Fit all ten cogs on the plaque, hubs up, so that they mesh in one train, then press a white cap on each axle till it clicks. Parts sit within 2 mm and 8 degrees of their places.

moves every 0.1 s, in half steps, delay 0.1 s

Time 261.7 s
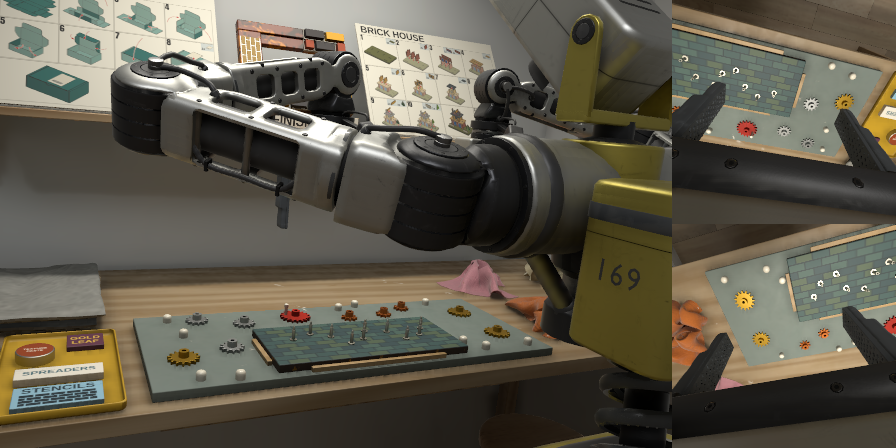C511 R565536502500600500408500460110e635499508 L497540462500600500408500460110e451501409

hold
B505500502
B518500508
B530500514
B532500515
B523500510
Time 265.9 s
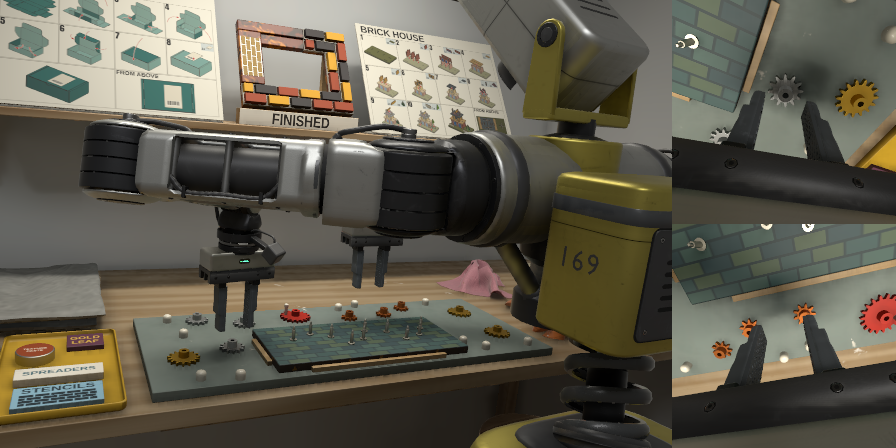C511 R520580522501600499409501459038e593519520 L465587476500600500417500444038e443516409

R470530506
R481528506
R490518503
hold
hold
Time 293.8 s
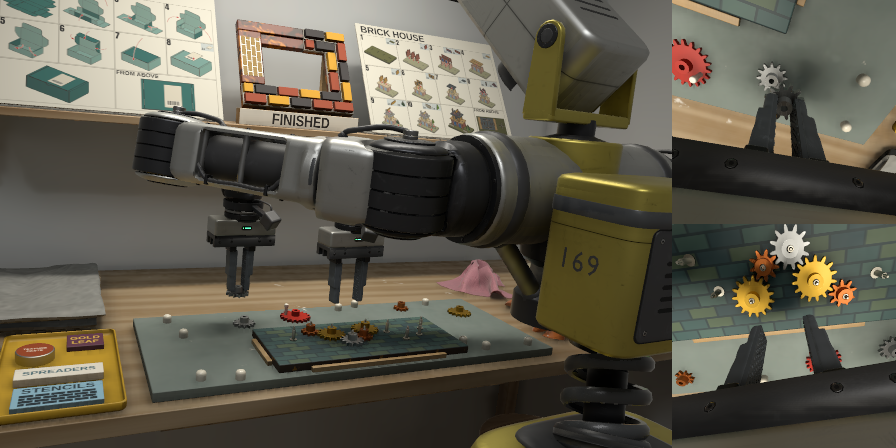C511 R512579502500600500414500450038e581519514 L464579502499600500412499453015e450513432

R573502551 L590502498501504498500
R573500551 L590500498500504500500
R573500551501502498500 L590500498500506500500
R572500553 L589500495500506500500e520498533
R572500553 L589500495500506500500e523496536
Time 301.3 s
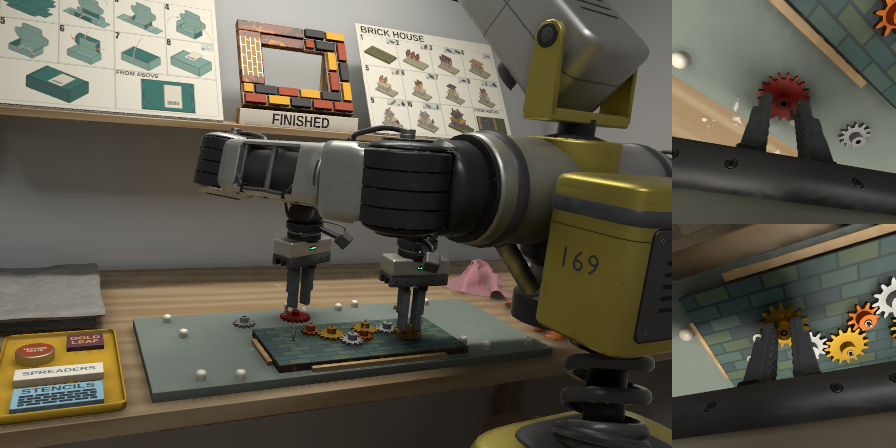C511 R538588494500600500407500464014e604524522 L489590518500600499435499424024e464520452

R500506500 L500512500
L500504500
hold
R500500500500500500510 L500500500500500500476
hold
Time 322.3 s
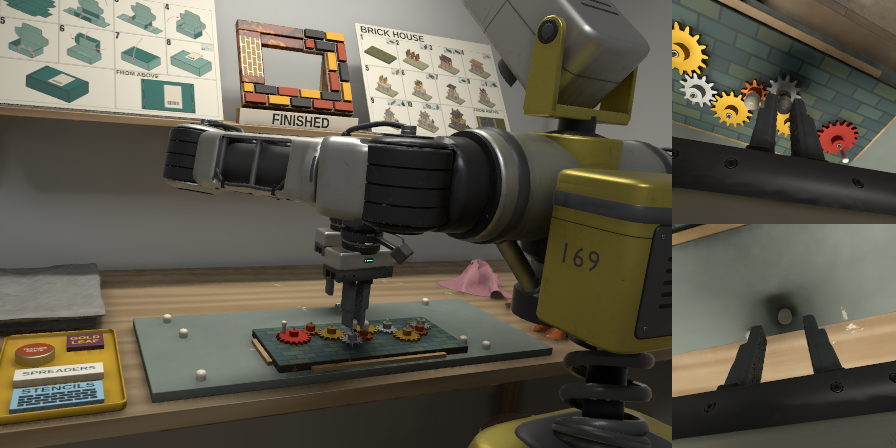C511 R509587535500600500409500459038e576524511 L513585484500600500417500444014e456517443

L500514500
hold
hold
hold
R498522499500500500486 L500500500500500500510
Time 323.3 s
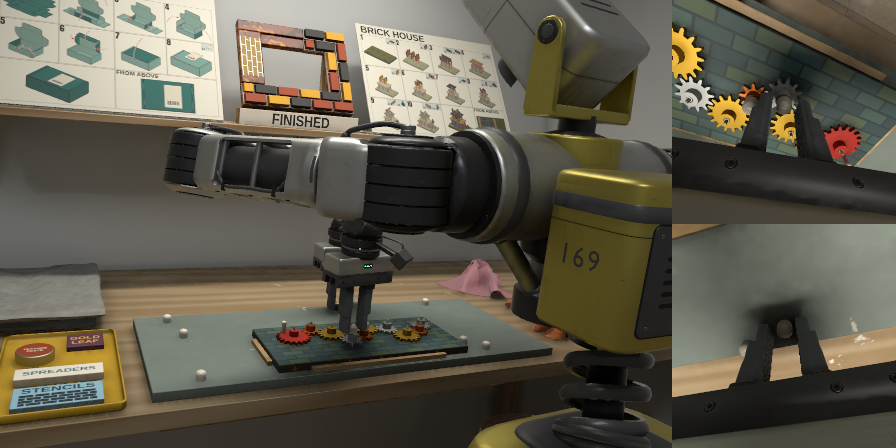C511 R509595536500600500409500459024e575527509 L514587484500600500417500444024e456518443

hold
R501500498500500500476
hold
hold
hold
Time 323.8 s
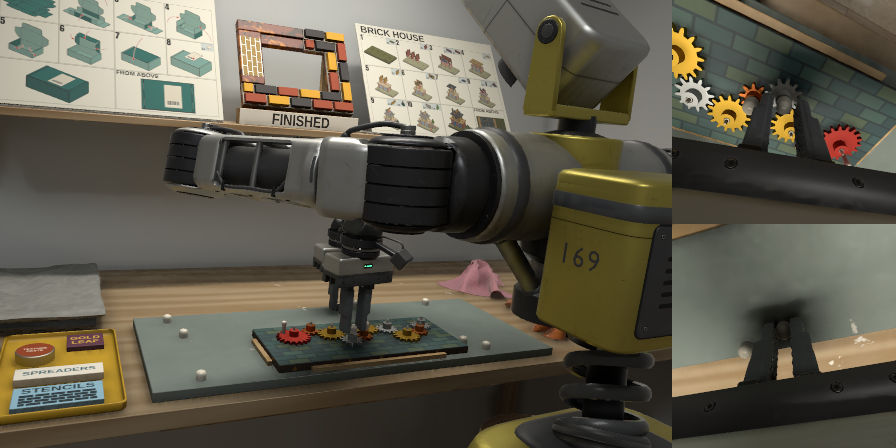C511 R508595535500600500409500459014e575528509 L514587484500600500417500444022e456518443

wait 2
L500474500e498478499
L497450501500500500516
R500500500 L481460500500502500500
R500498500 L458486498498504499500
R500482500 L434496502500506500500
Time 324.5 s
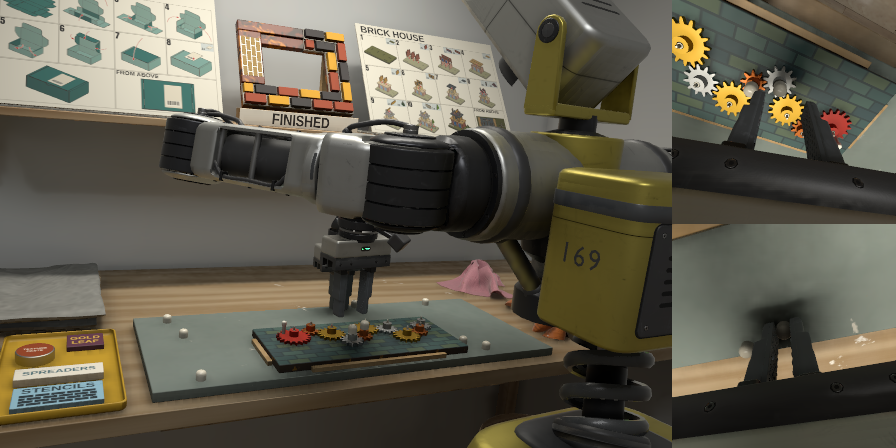C511 R509595535500600500409500459014e575528509 L511579484500600500417500445038e455513441

R501462498 L416498502500506500500
R504448482 L406500501500506500500
R512446462 L404500502500506500500
R520450439 L404500502500506500500
R526458422 L404500500500506500500
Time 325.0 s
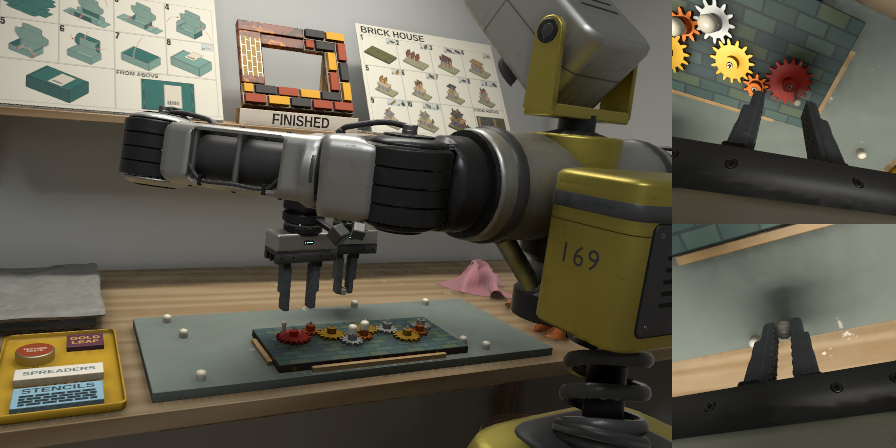C511 R510583530500600501409500459014e579522513 L487579484500600500414500450038e447513427

R527476412 L404500500499506502500
R528492410 L404500502499506502500
R526500414e513500507 L404504502500506500500e493494472
R524502421 L406510501500506500500e496494475
R518512438 L408518501501508503500
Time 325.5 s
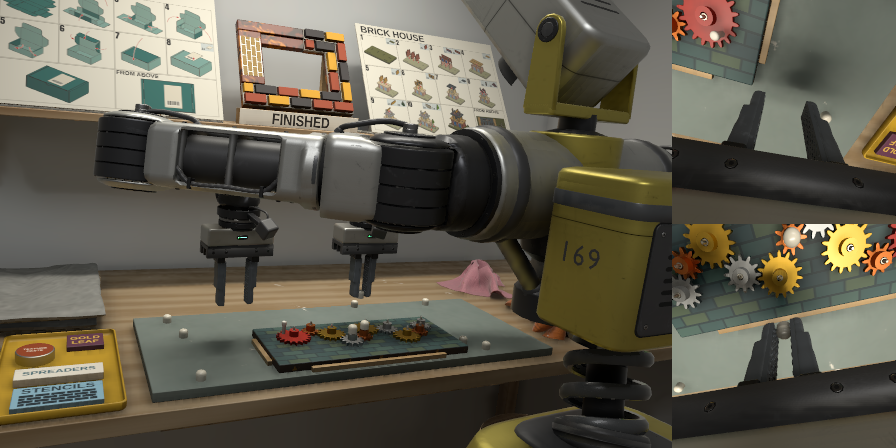C511 R517579507500600500409500459014e588519518 L460580485500600500411500455038e444514416

R512520460 L416528502
R507522481 L436532501500506500500
R503522492 L458528500500506500500
R501514498 L478516501
hold
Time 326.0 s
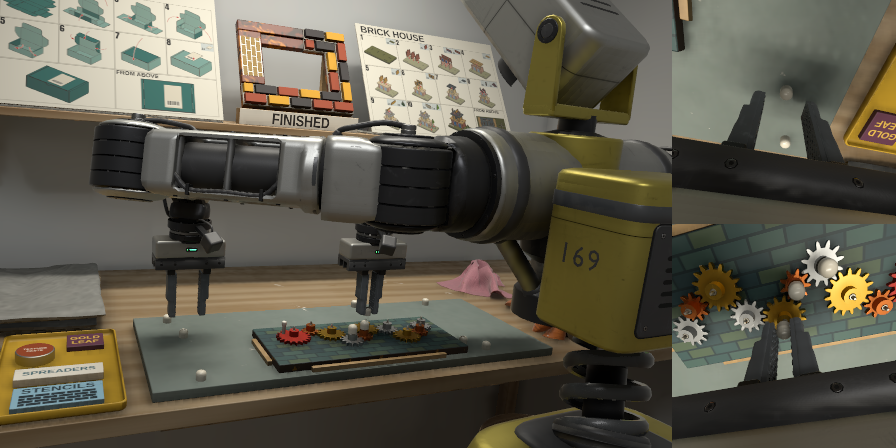C511 R520584499500600500409500459014e589522518 L443586485500600500408500460038e444516414

hold
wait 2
R499502502
R499506502
R500512500
R500514500
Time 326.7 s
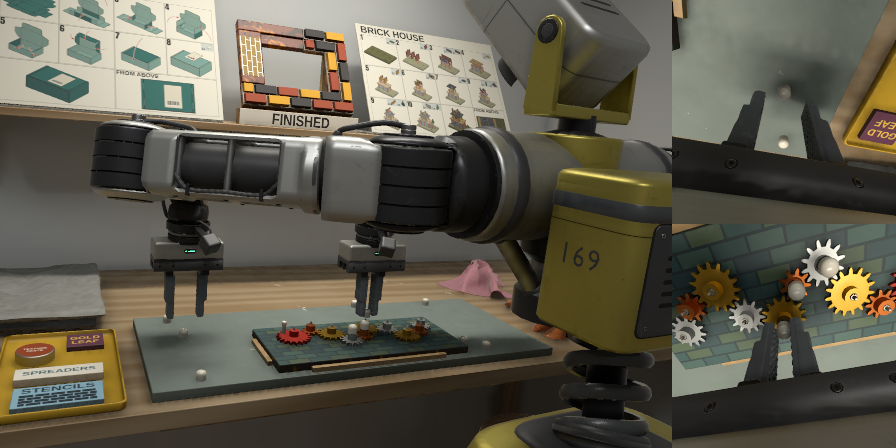C511 R520585499500600500409500459014e589523518 L443587485500600500408500460038e444516414

hold
R500502500
hold
hold
R500500500500500500510 L500522500500500500486
R500500500500500500508 L499542502
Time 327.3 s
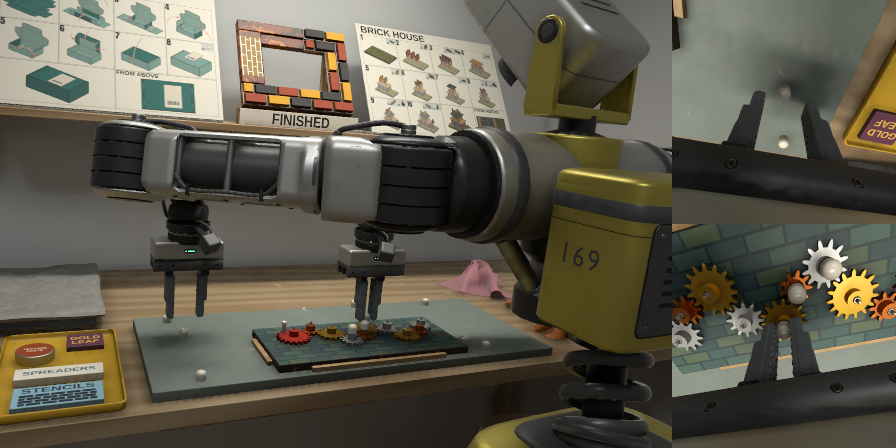C511 R520586499500600500409500459014e589524518 L443587485500600500409500460038e444516414

L499542502
L500528500
hold
L500504500
hold
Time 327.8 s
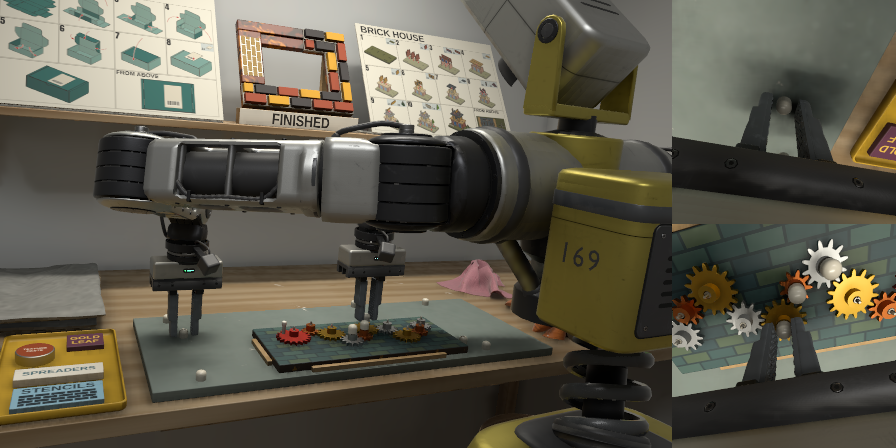C511 R520586499500600500409500459022e589524518 L443595485500600500408500460024e444520416

L500500500500500500476
hold
hold
hold
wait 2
R500472500 L500480500
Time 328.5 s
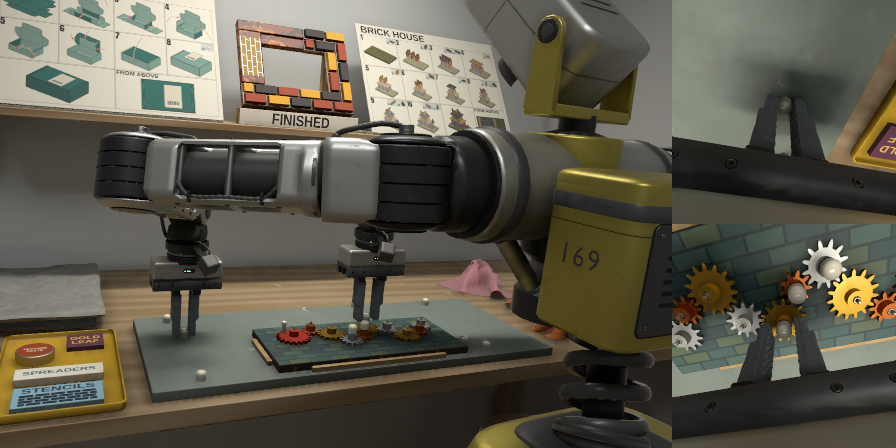C511 R520586499500600500409500459022e589524518 L443595485500600500408500460014e444520416

R501450503500500500516 L504460501
R511460517 L523448502e498474495
R522486533 L544446503
R534498554 L566450504
R544500569 L585458505
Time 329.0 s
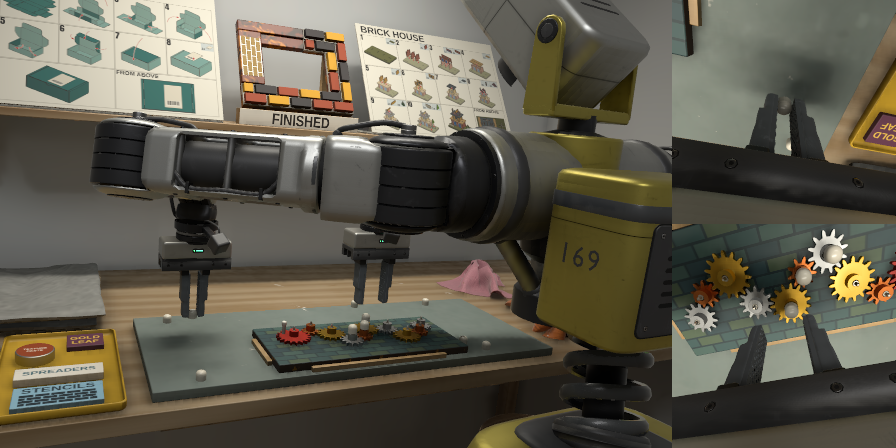C511 R522579503500600500409500459038e592520519 L447585485500600500408500460014e444515415

R550500575 L597476507
R551500578 L599492508
R551500578 L599502508e511498540
R551500578 L600502506e514496545
R551500578 L600500506e517494548
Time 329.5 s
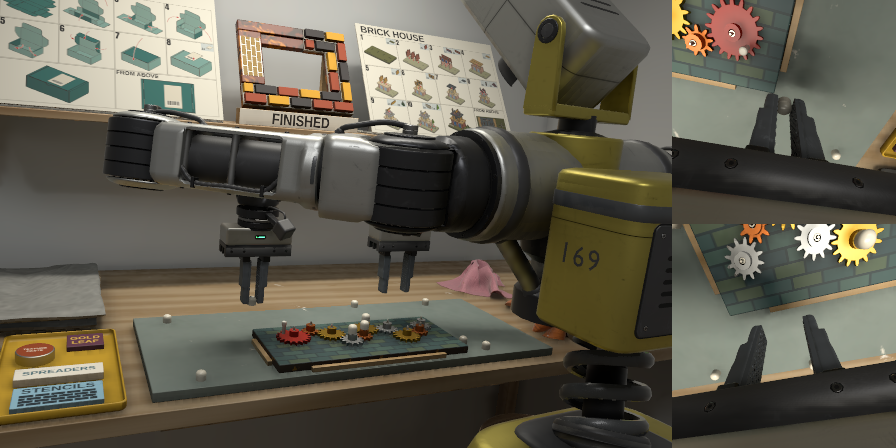C511 R535579523500600500409500459038e607519523 L473579487499600500409499460014e446513421

R551502578 L597500507
R551504578 L593500508
R549510577 L587502506
R548520574 L567510503
R544528569 L544518503
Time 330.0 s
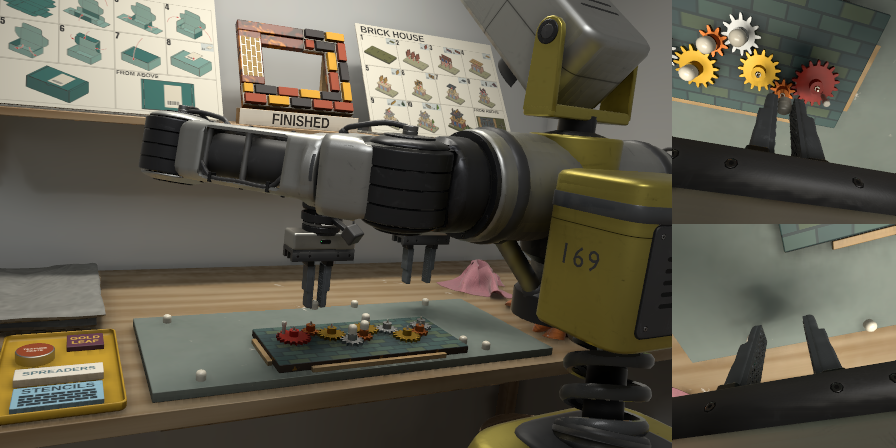C511 R549580544500600500409500459038e618519524 L499579489499600500409499460014e452513436

R533530552 L520524503
R522528533 L506522502
R511518517 L500514500
hold
hold
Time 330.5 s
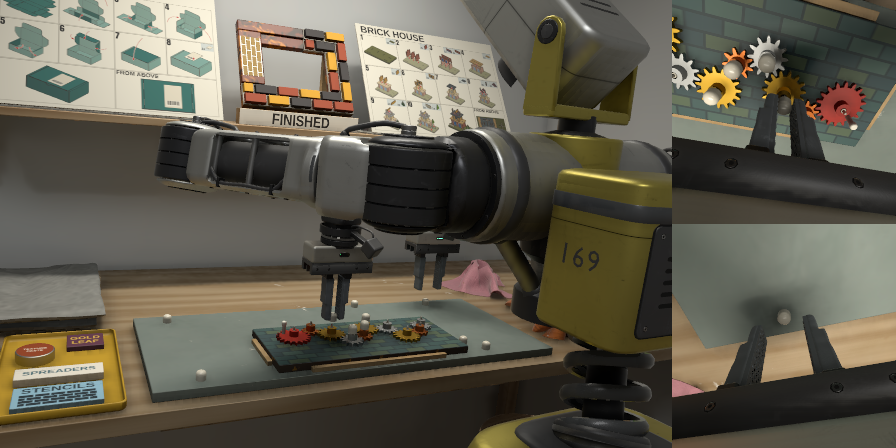C511 R557587557500600500409500459038e620522523 L505584489500600500409500460014e454516440

hold
hold
L500502500
L500506500
L502512501
L502514501
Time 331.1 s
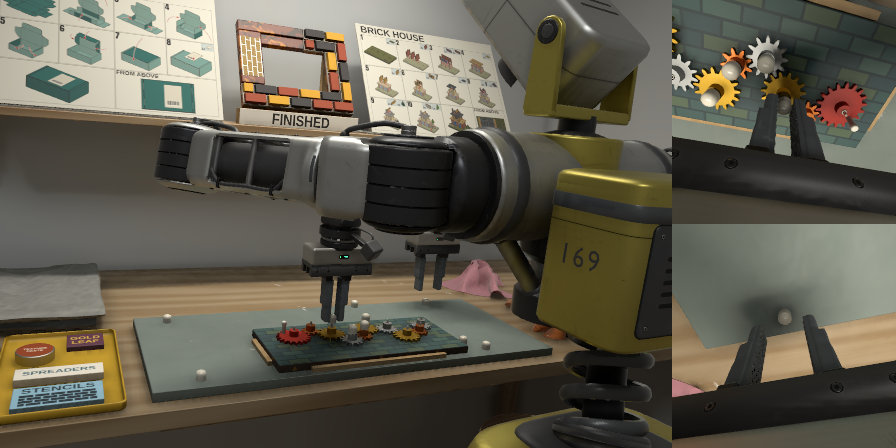C511 R557587556500600500409500459038e620522523 L505585489500600500409500460014e454516440

hold
hold
hold
R499522502500500500486 L500500500500500500510
R499540502 L500500500500500500507
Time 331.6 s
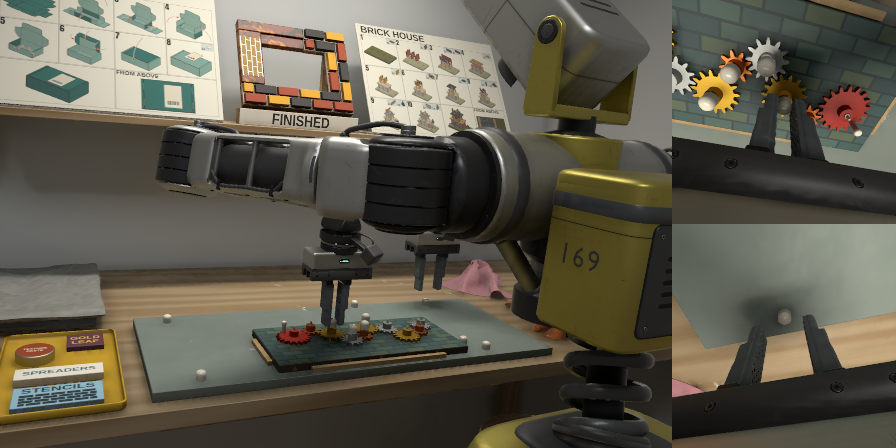C511 R557587557500600500409500459034e620522523 L505587489500600500409500460016e454517440

R500540500
R500526500
R500514500
hold
hold
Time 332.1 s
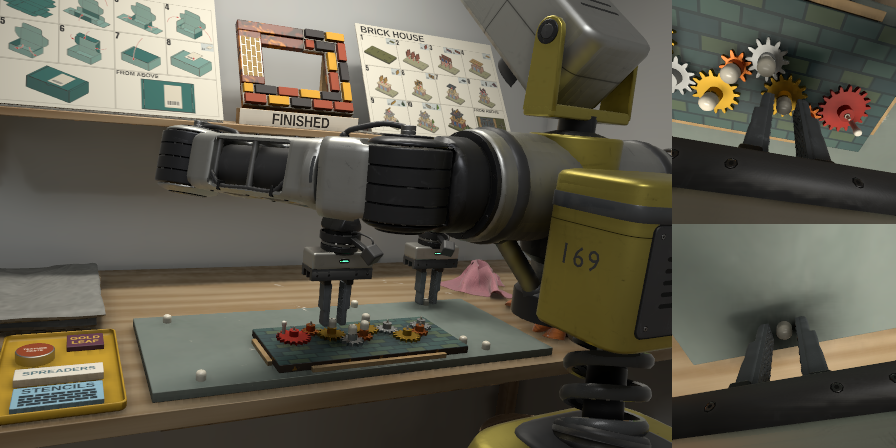C511 R557595557500600500409500459024e619526523 L505587489500600500409500460021e454517440

R500500500500500500476
hold
hold
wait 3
R500480500 L500474500
R499460497 L496450499500500500517e494470494
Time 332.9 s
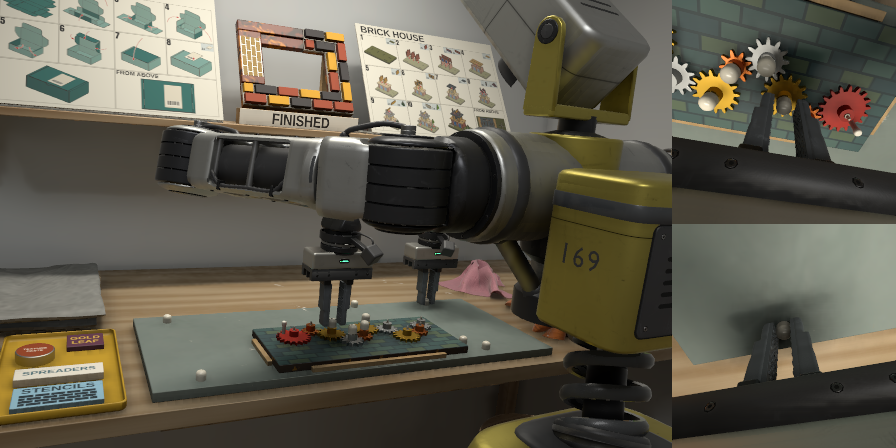C511 R557595557500600500409500459014e619526523 L505587489500600500409500460021e454517440

R491446482 L486460486
R482446462 L473484475
R469450438 L456496461
R462458421 L445498451
R459476413 L441500445
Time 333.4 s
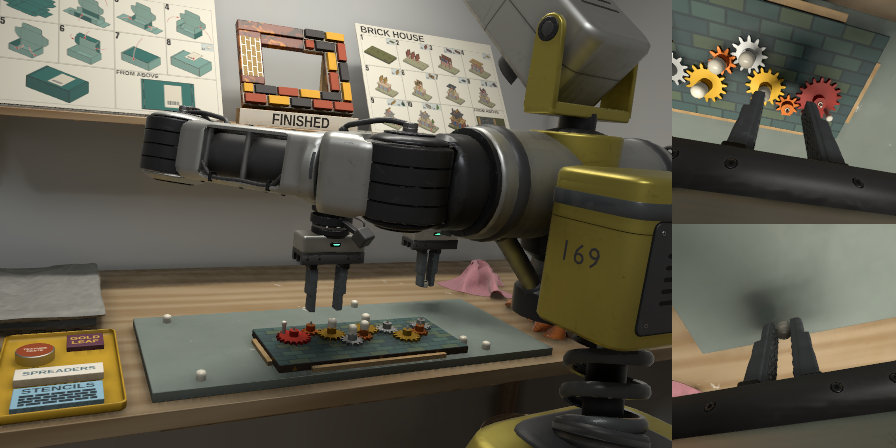C511 R553582549500600500409500460014e620520524 L499579484500600500409500460038e450513433

R457494412 L437500444
R457500411 L437500444
R456500410 L437500444
R456500410 L437500444
R457502411e455498497 L437502444
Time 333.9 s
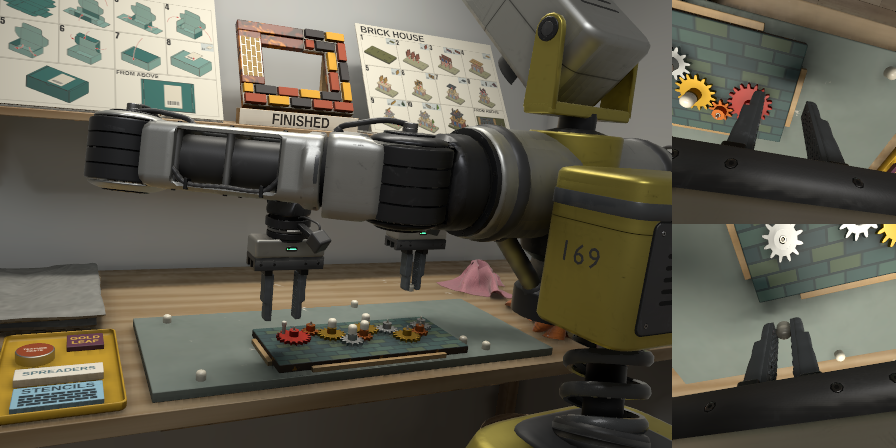C511 R541579524500600500409500459014e613519524 L482579469500600500408500460038e443513409

R460502416 L437504444e501500413
R462500423 L437508444e504500417
R470508441 L440518447e510504423
R482520460 L445528451e513508434
R491522482 L458530464
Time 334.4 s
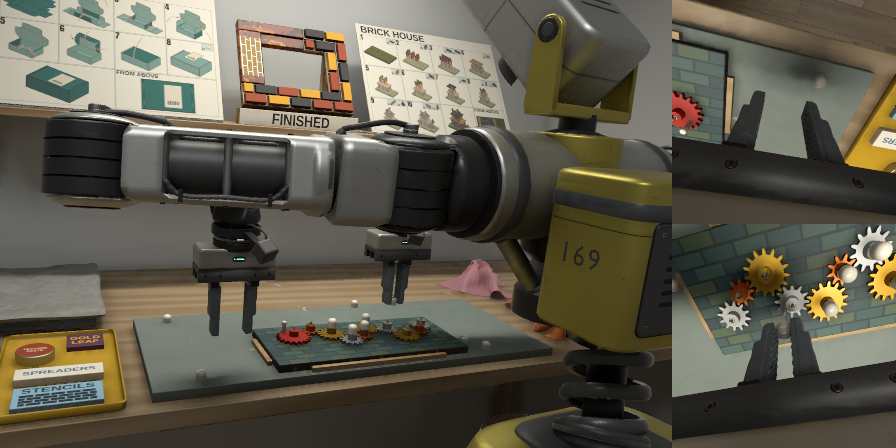C511 R531580503500600500409500460014e600520522 L465581454500600500408500460038e444514386

R496520494 L473528475
R500514500 L486518486
L495506496
hold
hold
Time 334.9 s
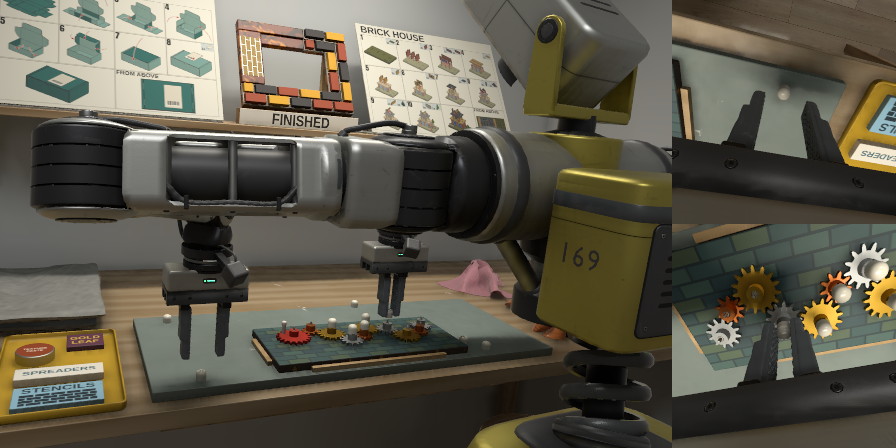C511 R530584500500600500409500459014e599522521 L459587448500600500408500460038e446515378

R497502501
R497504501
R500510500
R500514500
R500510500
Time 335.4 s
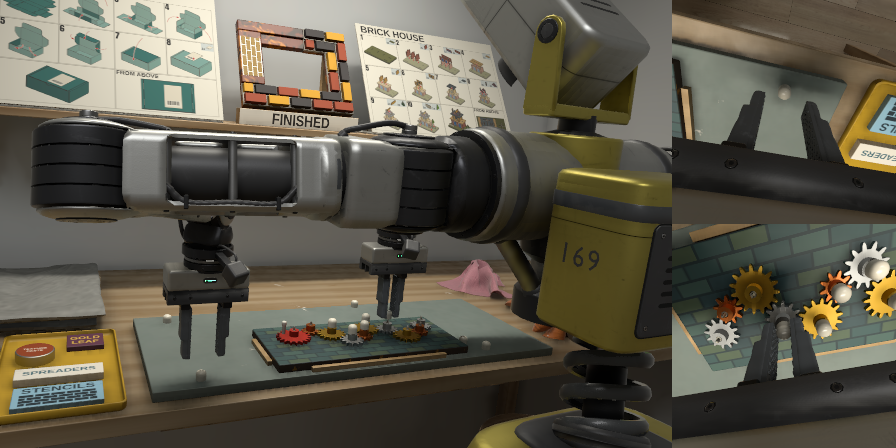C511 R530585501500600500409500459014e599523521 L459587448500600500409500460038e446515379

hold
hold
hold
R500500500500500500510 L500522500500500500486
R500500500500500500507 L498542499
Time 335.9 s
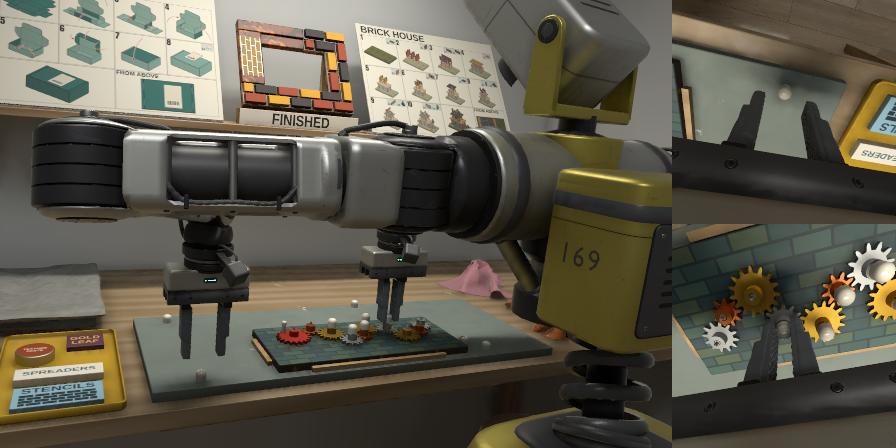C511 R530586501500600500409500459014e599523521 L459587448500600500408500460038e446515379

L498540499
L500526500
L500512500
hold
hold
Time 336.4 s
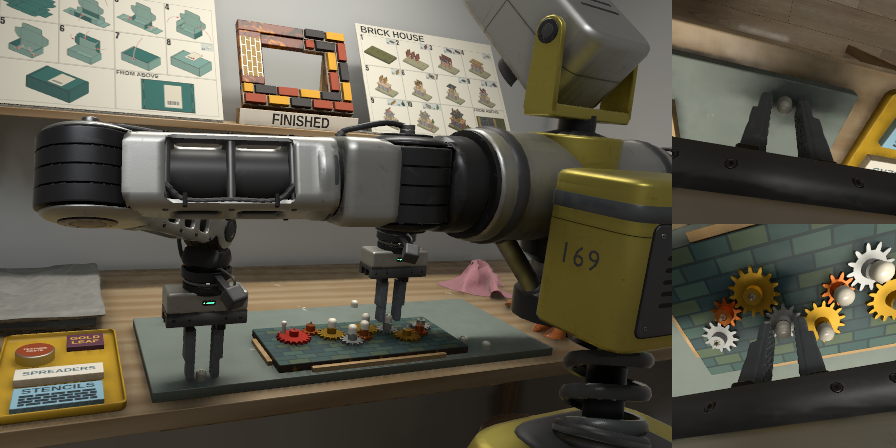C511 R530586501500600500409500459021e599523521 L458595448500600500408500460024e445517381

L500500500500500500476
hold
hold
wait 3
R500472500 L500480500
R499450502500500500517 L503460503
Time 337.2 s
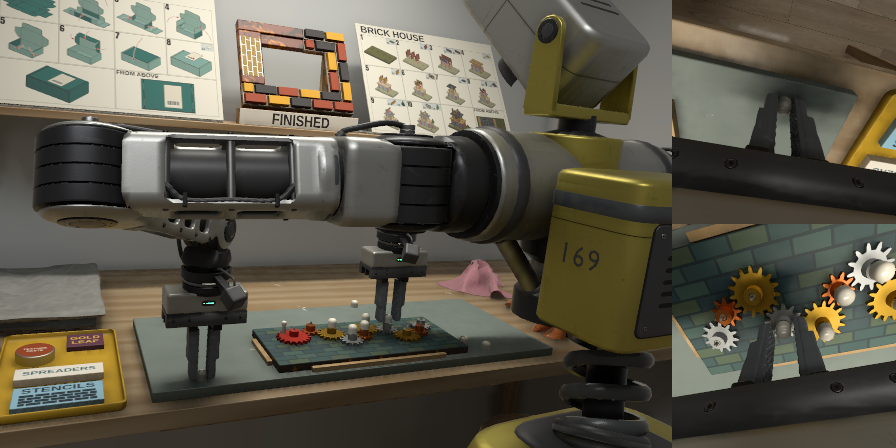C511 R530586500500600500409500459021e599522521 L459594448500600500408500460014e446516380

R495460513 L515448516
R492486529 L532448535
R485498548 L549452558
R483500560e498500499 L561458573e486484593
R481500565e491498497 L569476580e494484606
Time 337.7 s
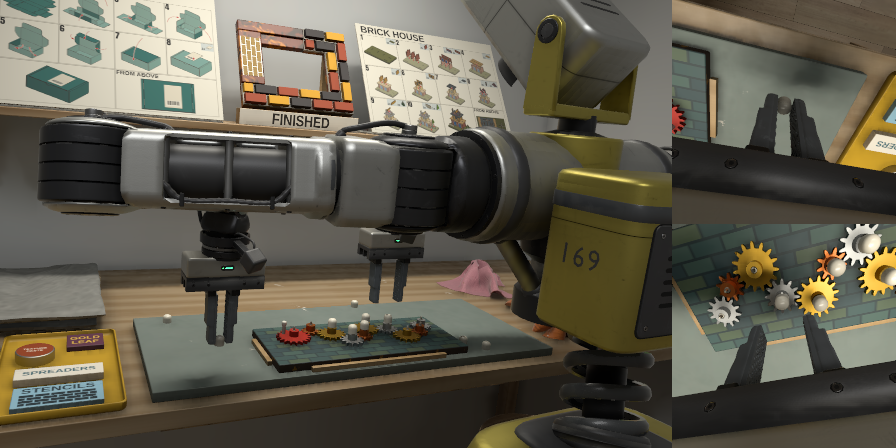C511 R528579507500600500409500459038e598519521 L465582455500600500408500460014e444515387

R480500567 L571492580e500492614
R478500567 L573502581e509498613
R480502567 L572502583e519496613
R480504567 L568500577
R480508567 L562500571
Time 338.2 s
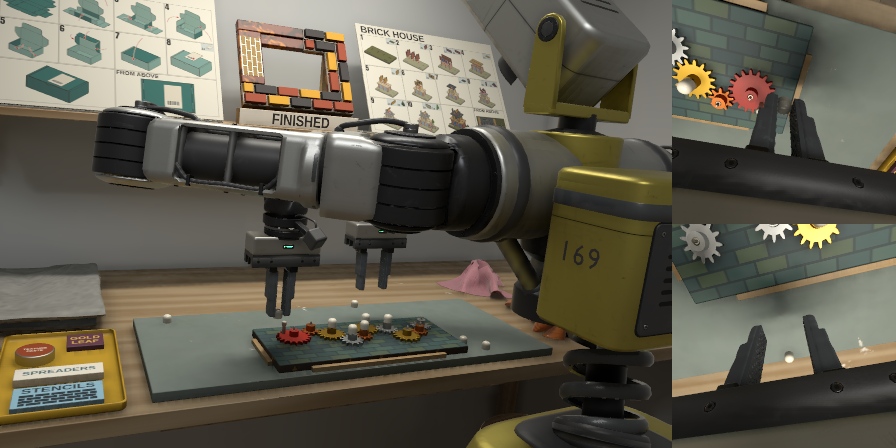C511 R522579525500600499409500459038e594519520 L484579477500600499409499460014e445512419

R482518564 L548508555
R483528560 L533518537
R486532546 L515522518
R490530528 L504522506
R497518516 L500514500
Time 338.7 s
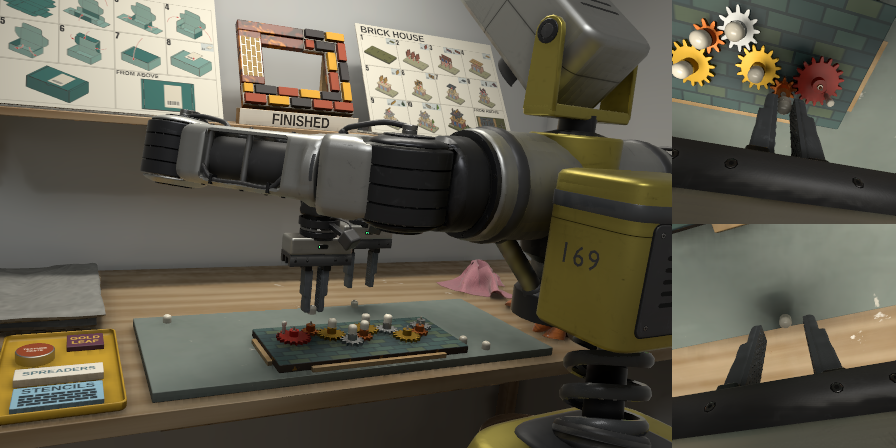C511 R518585541500600499409500459038e585522516 L496582490500600500409500460014e451514435

hold
hold
hold
L500502500
L500506500
L500510500
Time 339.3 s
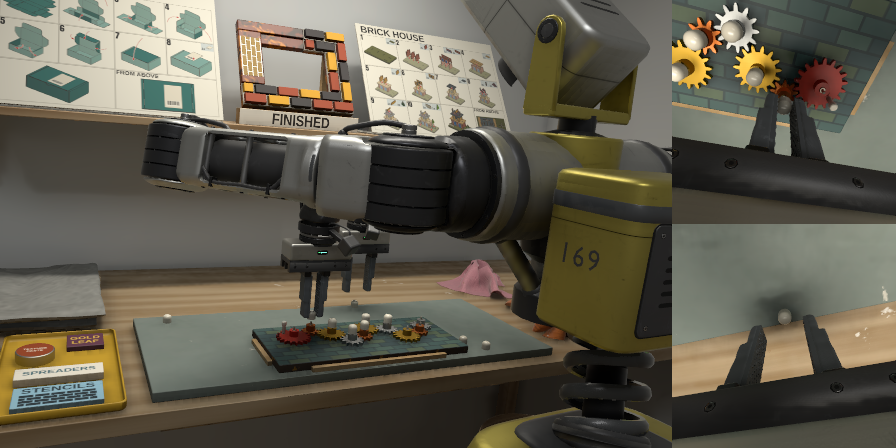C511 R517587543500600500409500459038e583523515 L496584490500600500408500460014e451515435

L500512500
L500510500
hold
hold
R500522500500500500486 L500500500500500500510
